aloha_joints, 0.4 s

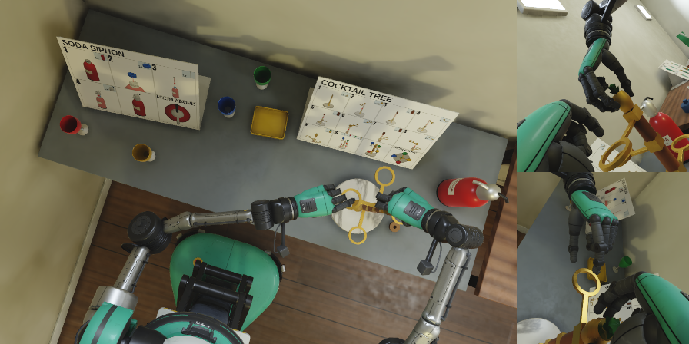R joints 115 57 -101 58 130 -89 -69, 538 -376 364, 1 -1 -100, 31 95 0, 34, tips 15 22 124, 24 71 125, 6 71 126, -10 40 65, -21 39 59. L joints 63 4 -61 86 42 -29 13, 519 -255 325, 34 -62 -71, -35 61 -71, 40, tips 15 -9 124, 15 -84 125, 7 -44 74, -10 -40 66, -21 -39 59. Torso joints 322. Base. Camera 469 -32 1414, 6 1 -100, 29 -96 1
[1.095, 0.070, -1.060, 1.500, 0.729, -0.514, 0.230, 0.41, 0.015, -0.009, 0.124, 0.015, -0.084, 0.125, 0.007, -0.044, 0.074, -0.010, -0.040, 0.066, -0.021, -0.039, 0.059, 1.999, 0.996, -1.758, 1.005, 2.276, -1.549, -1.199, 0.35, 0.015, 0.022, 0.124, 0.024, 0.071, 0.125, 0.006, 0.071, 0.126, -0.010, 0.040, 0.065, -0.021, 0.039, 0.059, 0.322, 0.000, 0.000, 0.000]

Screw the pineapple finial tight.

[1.088, 0.071, -1.063, 1.497, 0.727, -0.506, 0.227, 0.41, 0.015, -0.010, 0.124, 0.015, -0.084, 0.125, 0.007, -0.043, 0.073, -0.010, -0.040, 0.066, -0.021, -0.039, 0.059, 1.998, 0.997, -1.759, 1.004, 2.274, -1.545, -1.194, 0.27, 0.015, 0.028, 0.125, 0.024, 0.065, 0.125, 0.006, 0.067, 0.125, -0.010, 0.040, 0.066, -0.021, 0.040, 0.059, 0.322, 0.000, 0.000, 0.000]
